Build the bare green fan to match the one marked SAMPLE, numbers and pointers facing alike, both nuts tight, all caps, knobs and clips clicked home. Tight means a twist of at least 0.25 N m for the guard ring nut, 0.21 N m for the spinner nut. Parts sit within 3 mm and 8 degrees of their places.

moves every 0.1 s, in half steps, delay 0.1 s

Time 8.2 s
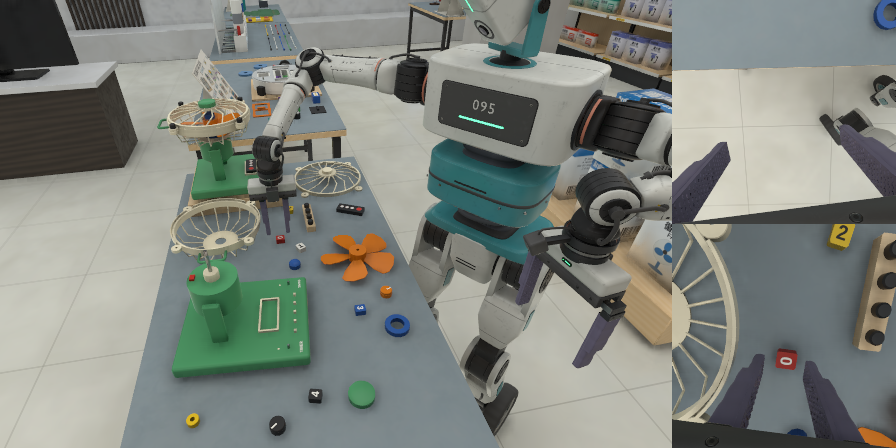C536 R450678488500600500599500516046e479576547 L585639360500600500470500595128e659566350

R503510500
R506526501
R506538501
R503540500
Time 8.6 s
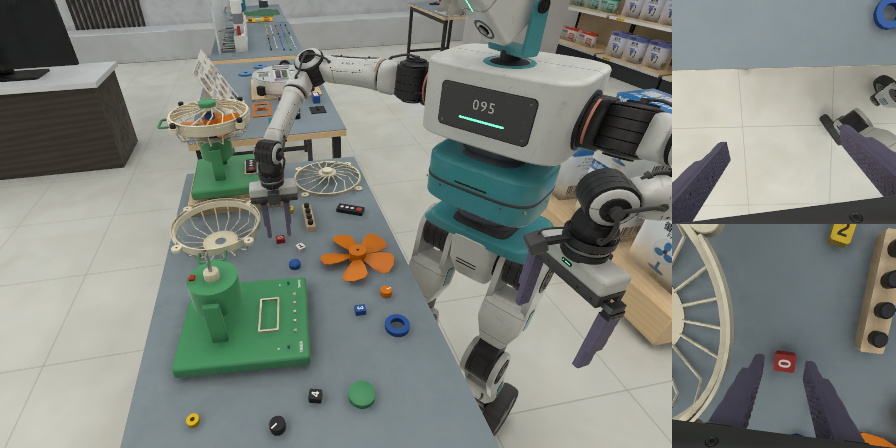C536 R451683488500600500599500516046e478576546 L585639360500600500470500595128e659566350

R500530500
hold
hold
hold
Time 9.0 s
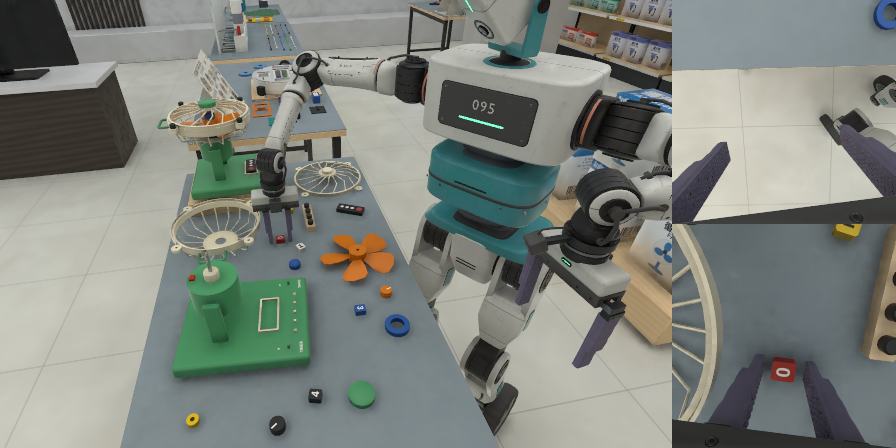C536 R451687488500600500599500516046e477577544 L585639360500600500470500595128e659566350

R500500500500500500460
R500500500500500500460
R500500500500500500460
hold
R500500500500500500464
hold
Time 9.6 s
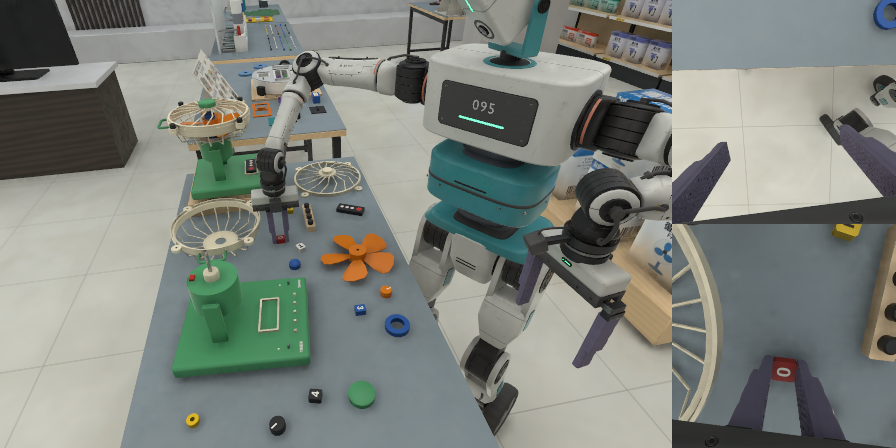C536 R451687488500600500599500516025e477577544 L585639360500600500470500595128e659566350

hold
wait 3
R500478500
R501454494
R507444462 L500500500
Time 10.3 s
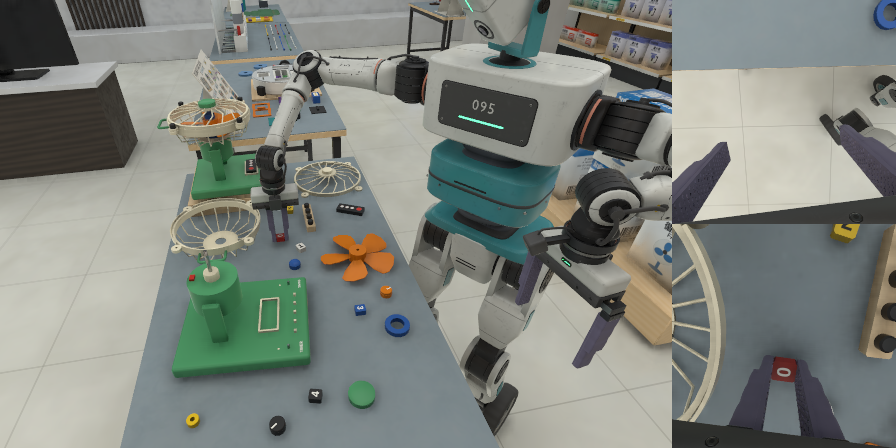C536 R451682487500600500599500516026e478576546 L585639360500600500470500595128e659566350

R515448429
R519458404500502500500
R521468393
R523474389500502500500
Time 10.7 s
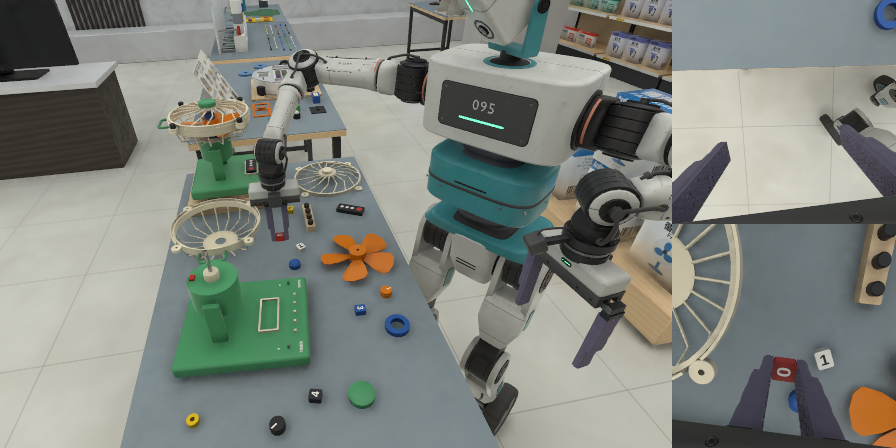C536 R455673468500600500599500515026e472574535 L585639360500600500470500595128e659566350

R523476386500502500500
R523476386
R523478386499502498500
R523486386
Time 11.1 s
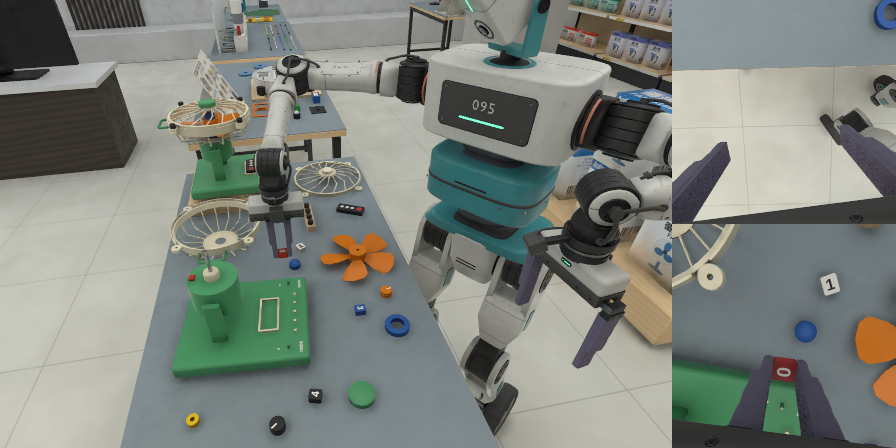C536 R459668446500600500599500514026e468573518 L585639360500600500470500595128e659566350

R524494384498502501500
R524498384e510498391
R522496385498502501500
R522496385498502501500
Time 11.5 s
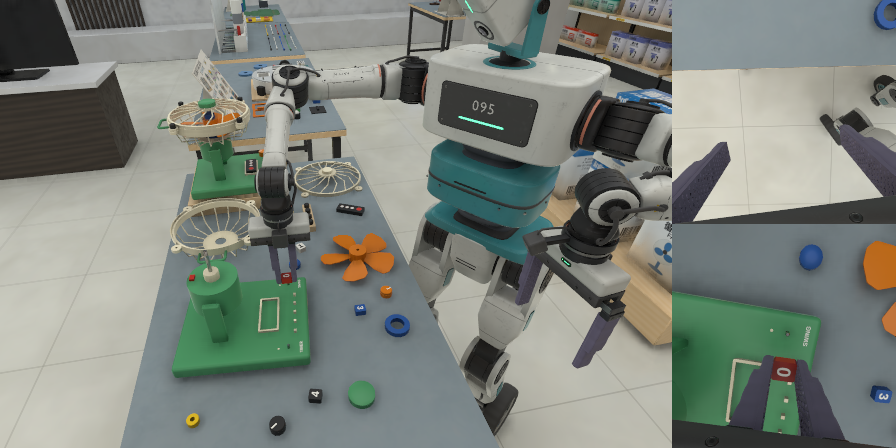C536 R465666417500600500599499512026e469574488 L585639360500600500470500595128e659566350

R525500388498502501500
R521506400
R514514418
R507524452
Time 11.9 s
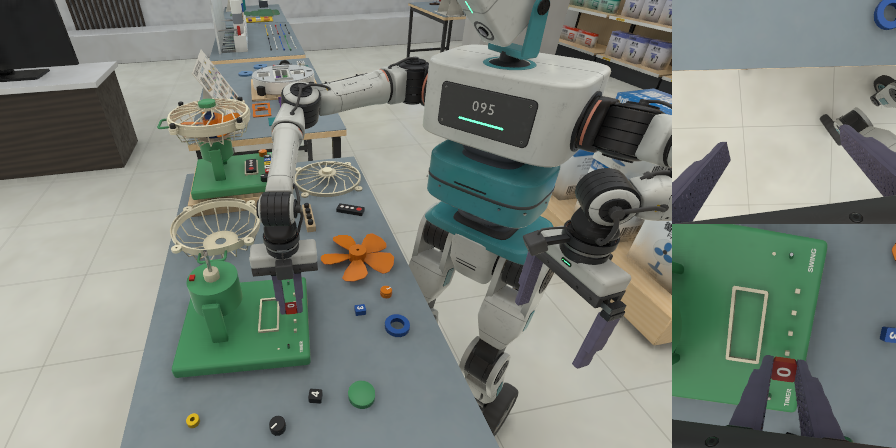C536 R469668396501600501599499511026e478578467 L585639360500600500470500595128e659566350

R501526484
R497518500
R497506502
R498500501500502500500 L500500500
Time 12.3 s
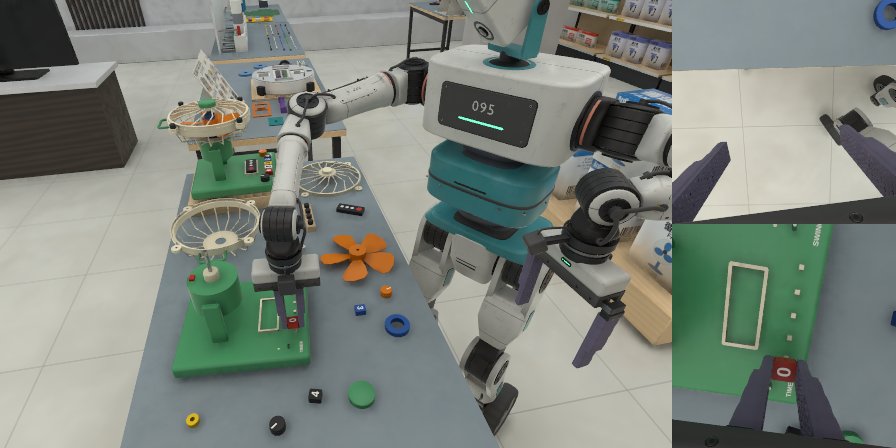C536 R470671393500600500599500511026e479581464 L585639360500600500470500595128e659566350

hold
R500500500
R501502502
R502514503
R502524503
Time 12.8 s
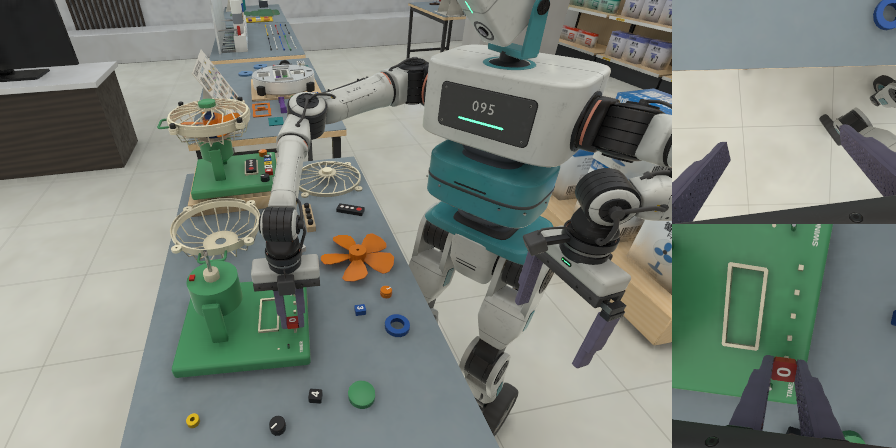C536 R470672394500600500599500510026e479581465 L585639360500600500470500595128e659566350

R503526500
R502522499
R500518500
R501516502
